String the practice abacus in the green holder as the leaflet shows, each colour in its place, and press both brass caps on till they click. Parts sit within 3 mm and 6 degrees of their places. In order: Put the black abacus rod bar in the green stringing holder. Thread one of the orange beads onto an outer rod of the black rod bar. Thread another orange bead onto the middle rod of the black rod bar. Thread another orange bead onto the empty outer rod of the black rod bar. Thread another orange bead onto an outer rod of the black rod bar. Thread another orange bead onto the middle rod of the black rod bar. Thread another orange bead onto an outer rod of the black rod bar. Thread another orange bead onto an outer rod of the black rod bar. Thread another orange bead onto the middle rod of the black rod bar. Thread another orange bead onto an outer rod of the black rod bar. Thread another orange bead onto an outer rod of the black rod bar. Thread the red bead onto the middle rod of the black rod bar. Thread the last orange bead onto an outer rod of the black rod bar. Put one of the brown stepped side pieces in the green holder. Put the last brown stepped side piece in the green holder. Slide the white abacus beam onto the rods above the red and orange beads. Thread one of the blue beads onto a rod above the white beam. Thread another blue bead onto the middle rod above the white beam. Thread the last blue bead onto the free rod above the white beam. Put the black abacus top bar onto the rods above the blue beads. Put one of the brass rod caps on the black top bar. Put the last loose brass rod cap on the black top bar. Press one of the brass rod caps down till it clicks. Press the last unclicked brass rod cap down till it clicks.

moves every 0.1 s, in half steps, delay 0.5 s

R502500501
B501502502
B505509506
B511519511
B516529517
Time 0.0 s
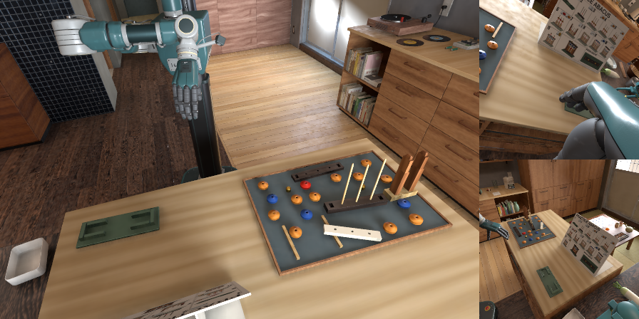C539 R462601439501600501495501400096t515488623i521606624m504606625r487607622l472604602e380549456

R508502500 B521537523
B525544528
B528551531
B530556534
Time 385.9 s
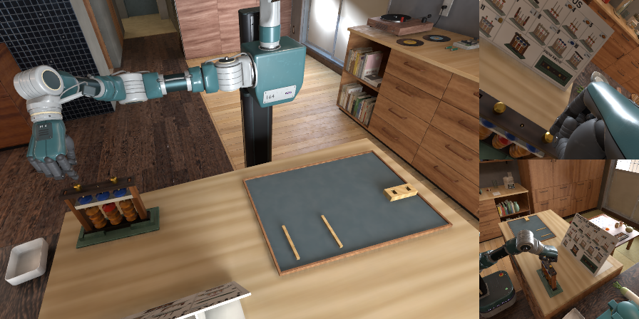C539 R395607370500600500522500402000t521544580i517548624m506544574r490540566l478539560e405593464

R521498507
hold
R502500501500498500500
hold
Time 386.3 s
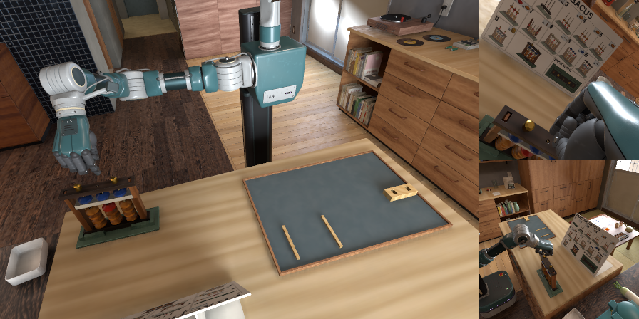C539 R408607373500600500522500402000t521544580i517548624m506544574r490540566l478539560e404593470

hold
R501508502
R501520504
R499522504500502500500
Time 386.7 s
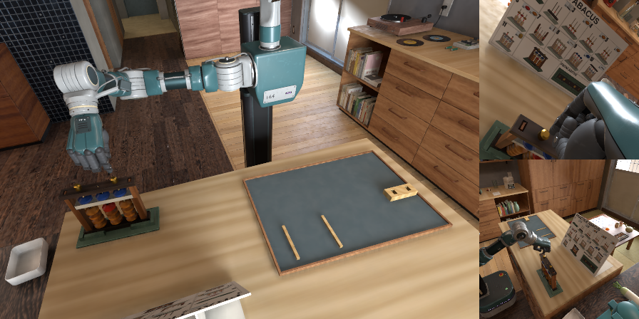C539 R413607374500600500522500402000t521544580i517548624m506544574r490540566l478539560e404593471

R501516502
R502512501
R502512501
R501514502i499504502e497508505
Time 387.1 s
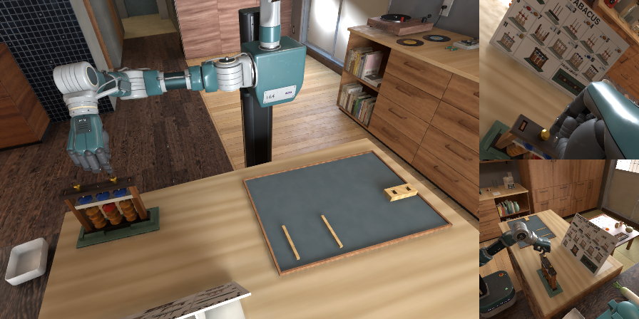C539 R413608374500600500523500403000t521544580i517548624m506544574r490540566l478539560e404593471

R501518502500500500500i499504502
R501518502i499503501
Ri500502501
R501510502
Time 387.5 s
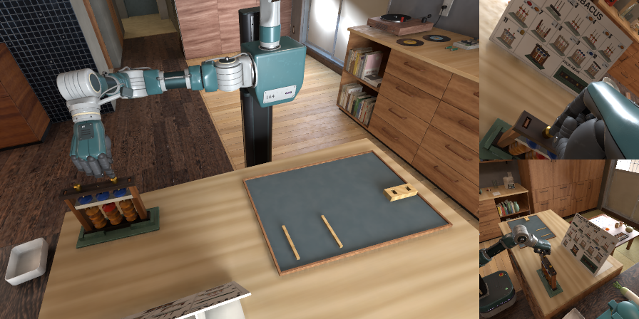C539 R413611374500600500522500402000t521544580i517548624m506544574r490540566l478539560e403593473

R502500501i500502501
R502490501i499503501
R502482501
R505474503
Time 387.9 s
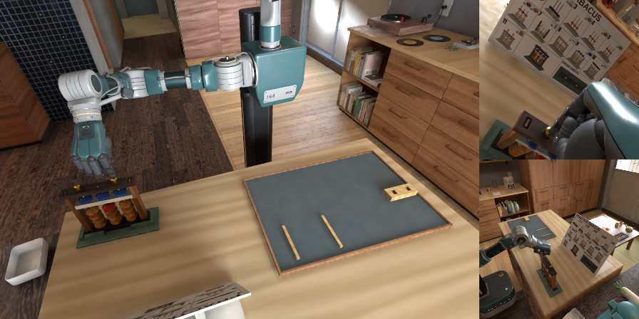C539 R413612374501600498522498402000t521544580i517546624m506544574r490540566l478539560e403594474

R505474503
R502482501i500499500
hold
hold
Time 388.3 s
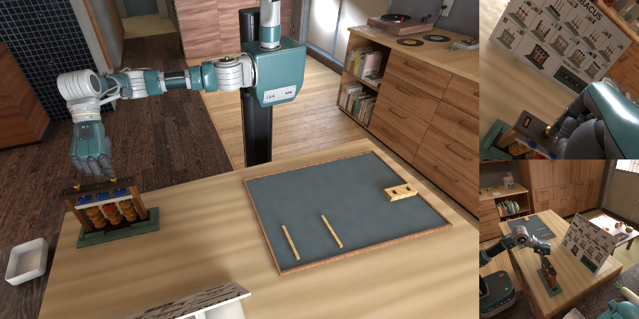C539 R413611374501600500522500402000t521544580i517547624m506544574r490540566l478539560e403594473

hold
Ri500501500
Rt499500508i499509503m500500504
Rt498492529i500528505m499505522
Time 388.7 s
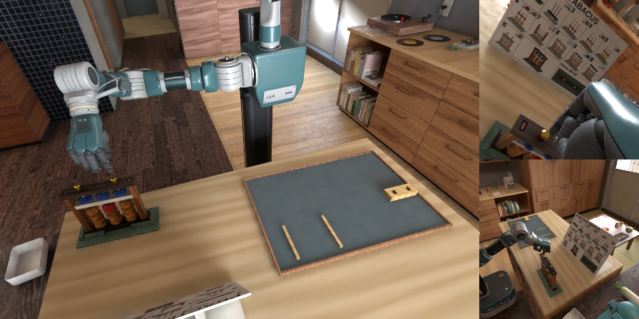C539 R413607374500600500522500402000t521544580i517548625m506544574r490540566l478539560e404594471

Rt495468543i502544503m499528544
Rt495449534i506544498m500552544l501500500
Rt496454515i506527497m501552527
Rt498471500i505518496m501538508
Rm501518500
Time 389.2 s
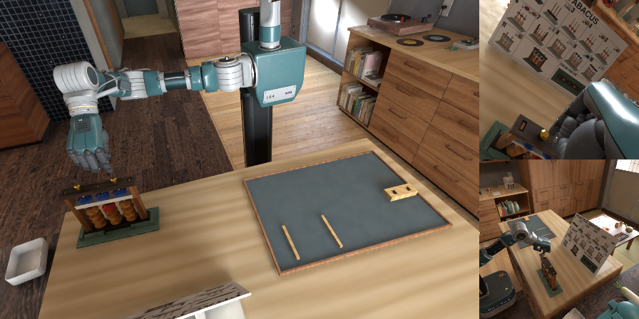C539 R413607374500600500522500402000t521544582i517550625m506544575r490540566l478539560e404594471

Rt500495499
hold
R503500503t500506501i500497501m500497500
R505510503t500512501i500491500m500491500
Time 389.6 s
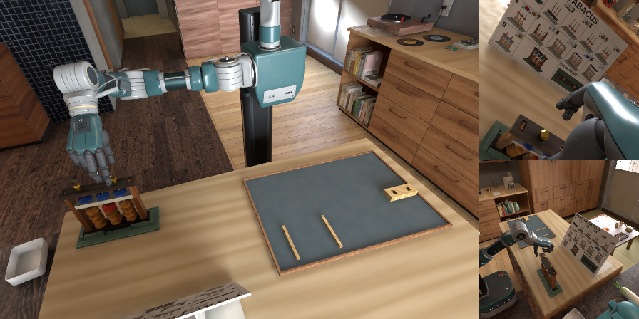C539 R413607374500600500522500402078t516500625i521596627m505589625r490540566l479539560e404594471

R505522503t500512501i500488500m500487500
R505526503t500513500i500490499m500488500
R503522503500498500500t500512500i500490500m500488500
R503518503t500513500i500487500m500488500
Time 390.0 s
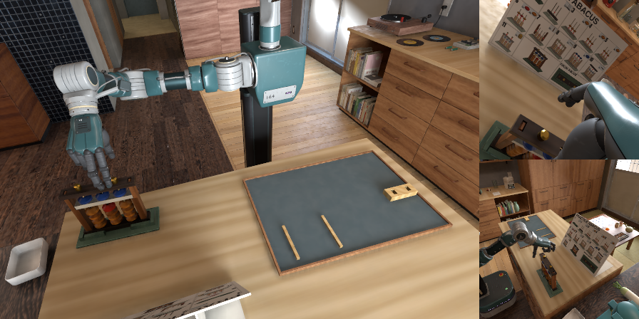C539 R413607374500600500522500402096t515488623i524605625m506606625r490540566l479539560e404594471

R501516502t500514500i500487500m500488500
R502510501t500512500i500488500m500488500
Rt500510500i500488500m500488500
Rt500501500i500497500m500495500
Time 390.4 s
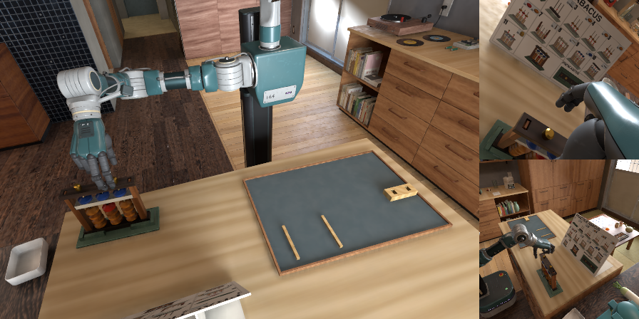C539 R414611374500600500522500402077t515501624i524592625m506594625r490540566l479539560e403594473

Rt501508498i500495499m500496499r500501499l500500499
Rt500501500i500498500m500498500r500501500
Rt500503500i500496500m500496500
Ri500501500m500500501
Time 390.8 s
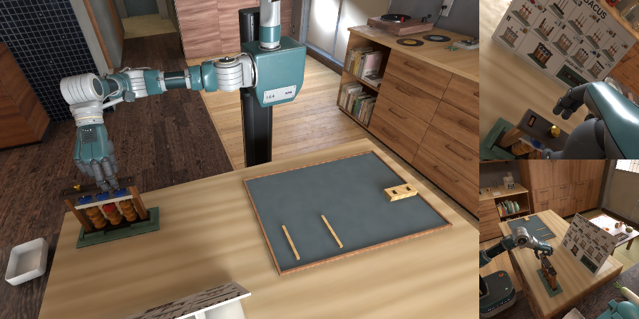C539 R414614375500600500523500403046t515518624i524577625m506579625r490540566l479539560e403594474

Rt500508498i500497499m500497499r500500497l500501498
Rt500502500i500498500m500497500r500499500l500500501
Rt500503500m500495500
Rt500500501i500498501
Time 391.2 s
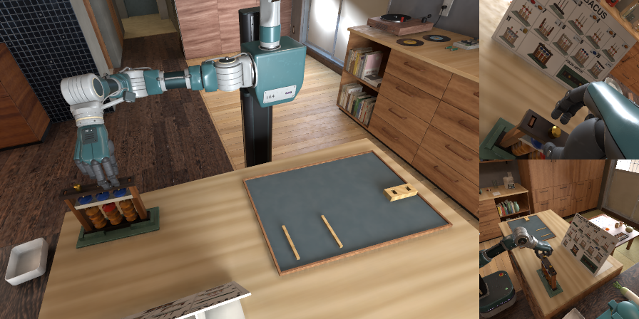C539 R414614375500600500523500403031t515525624i524570625m506572625r490540566l479539559e403594474

Rt500502500i500497500m500496500
Rt500503500i500496500m500495500
Rt500503500i500495500
Rt500503500i500496500m500495500
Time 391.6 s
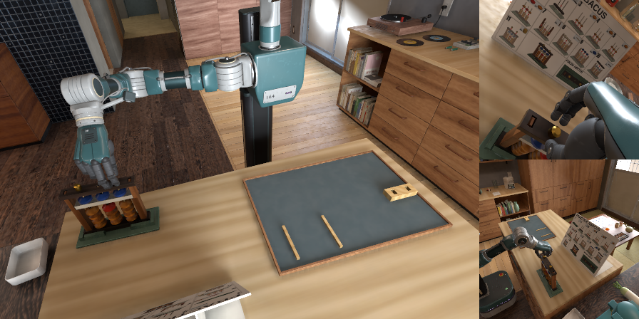C539 R414614375500600500523500403025t515528623i524568625m506569625r490540565l478539558e403594474

Rt500503500i500495500m500495500
Rt500503500i500495500m500495500
Rt500503500i500495500m500501500
Rt500498500i500495500
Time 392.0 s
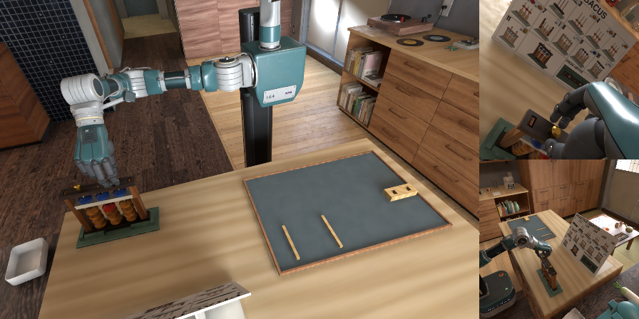C539 R414614375500600500523500403020t515529624i524565625m506564625r490540566l478539560e403594474

Ri500495500
Rt500502499i500499499m500497499
Rt500508499i499498499m500495499r500501498l501501498
Rt500507499i499500499m500496499r500500497l501500497
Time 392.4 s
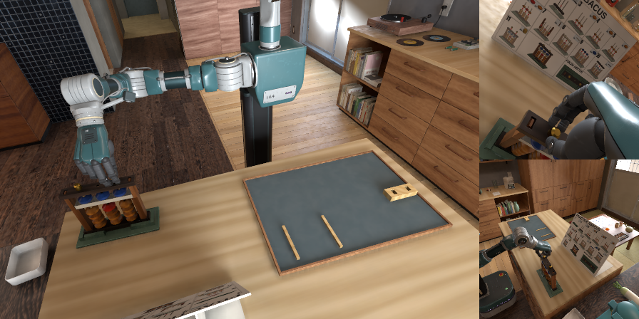C539 R414614374500600500523500403012t515532624i524559625m506559626r490540566l478539560e403594474

Ri499498499m500497499l501500497
Rt500506498i499496498m500496498r500500497l500500497
Rm500495498r500500497
Rt500507498l500500498
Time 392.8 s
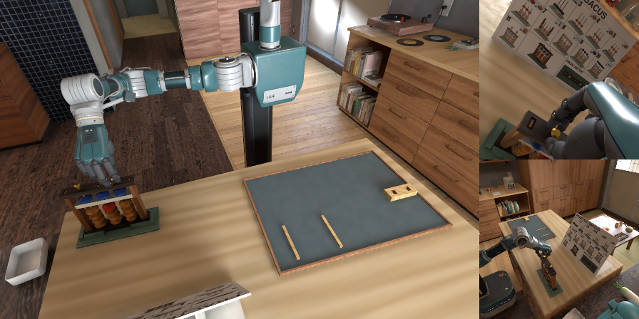C539 R414614374500600500523500403011t515531624i524555626m506560625r490540566l478539560e403594474

Rr500500497l501501498
R499498502l501501498
Rt500508498r499500497l500501498
Rr499501498l500500498
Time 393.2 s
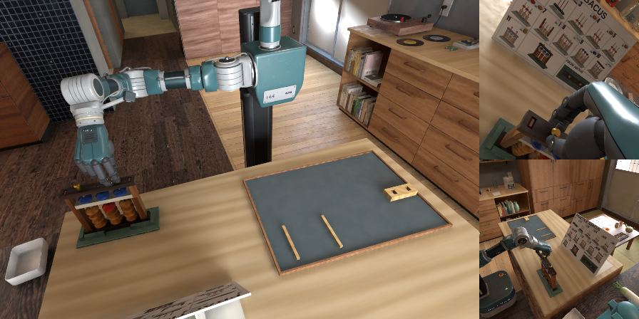C539 R414614374500600500523500403009t515534624i523555625m506559625r491540562l479539556e403594474

Rl500501498
Rm499495498r500501499
Rt500510497m499494497r500501499l500501499
R501496502i499496499r500501499
R501492502r500501499
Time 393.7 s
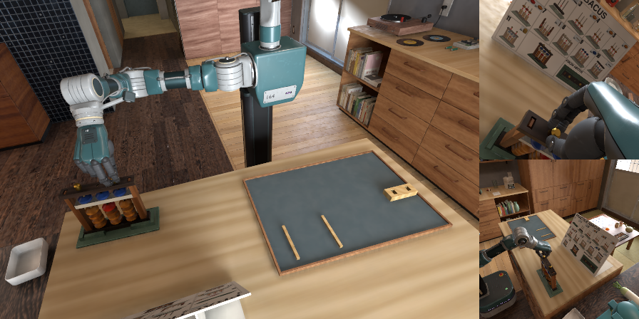C539 R414614375500600500523500403008t515534624i523555625m507559625r490540558l479540553e403594474

R502490501r500502499
R502492501
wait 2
R503500503
R503504503
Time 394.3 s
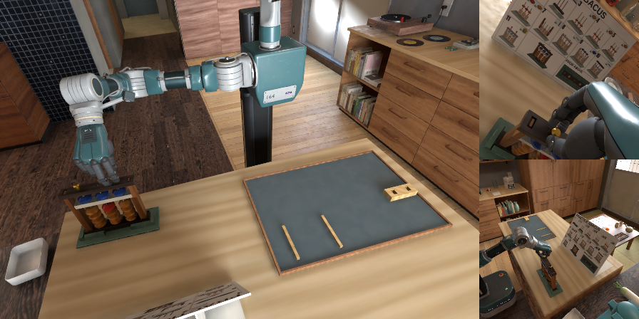C539 R413614375500600500523500403008t515534624i523555625m506558625r490541556l478541551e403594474

hold
R501502502
hold
hold
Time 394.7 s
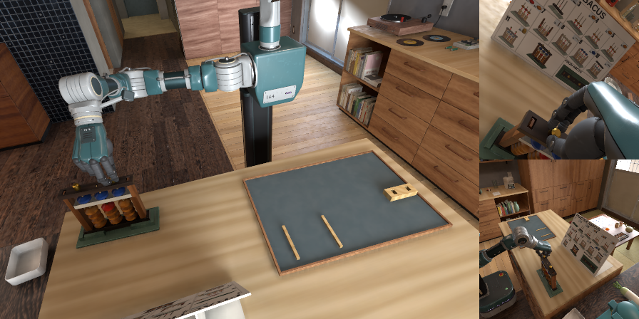C539 R413614374500600500523500403008t515534624i523555625m506559625r490543556l478542551e403594474

Rt500508498i500497499m500495498
Rt500503499i500499499m500498499
Rt500499500i500501500m500501500
Rt500499500i499501500m500501500
Rt500498500i499502500m500502500
Rt500497500i500502500m500502500
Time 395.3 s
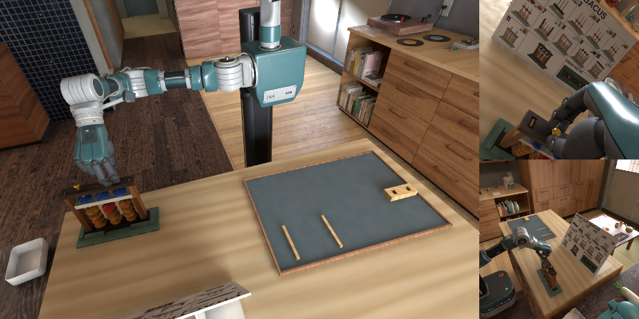C539 R414614374500600500523500403008t515534624i524555625m506559625r490543556l478542551e403594474

Rt500494500i500508500m500506500r500499501l500499501
Rt500494500i500512500m500507500r500499502l500499504
Ri500512500r500498506l500499503
Ri500505500r500499504l501499506
R502494501r500497504
R502478501i500498500r500498503
R498462501r500499503l500500502
